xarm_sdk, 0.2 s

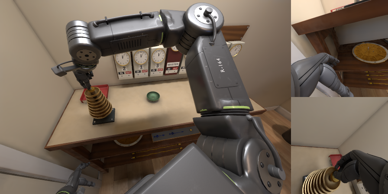R 515 -18 1064, 1 1 -100, 95 30 2, 4, tips 14 32 103, 20 49 105, 5 46 104, -8 34 55, -18 32 50. L 336 141 704, 1 -43 -90, -100 -5 2, 81, tips 13 10 103, 18 -89 104, 3 -89 105, -11 -90 102, -24 -88 86. Base. Head -33 44. Camera 123 -41 1311, 59 -40 -70, -55 -83 1
right.set_servo_cartesian([514.6, -17.6, 1064.4, 179.1, -0.4, 107.5])
right.set_gripper_position(37)
right.move_thumb(13.9, 31.6, 103.5)
right.move_index(19.8, 49.4, 105.1)
right.move_middle(4.6, 46.0, 103.7)
right.move_ring(-8.1, 33.8, 55.5)
right.move_little(-17.9, 32.4, 49.7)
left.set_servo_cartesian([336.4, 141.1, 704.4, 179.0, -25.5, -86.4])
left.set_gripper_position(850)
left.move_thumb(12.6, 10.3, 103.3)
left.move_index(17.7, -89.0, 104.3)
left.move_middle(3.4, -89.5, 105.3)
left.move_ring(-10.6, -90.1, 102.1)
left.move_little(-23.7, -87.9, 85.7)
base.move(0.0, 0.0, 0.0)
head.move(-33.5, 44.3)

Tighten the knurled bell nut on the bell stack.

right.set_servo_cartesian([509.6, -23.8, 1067.0, 179.4, -0.2, 107.5])
right.set_gripper_position(507)
right.move_thumb(-0.6, -5.5, 101.4)
right.move_index(19.8, 57.7, 105.2)
right.move_middle(5.6, 53.9, 102.4)
right.move_ring(-8.9, 34.3, 55.0)
right.move_little(-17.6, 32.5, 49.2)
left.set_servo_cartesian([335.0, 139.4, 705.6, 179.1, -25.4, -86.5])
base.move(-0.3, -0.2, -0.1)
